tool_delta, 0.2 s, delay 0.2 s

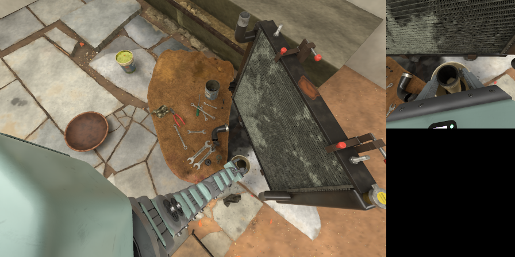R 302 1102 179, 60 71 38, 54 0 -84, 69. Base. Camera 1322, 0 93 36, 100 0 0

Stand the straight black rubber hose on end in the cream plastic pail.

R491499508500499500490
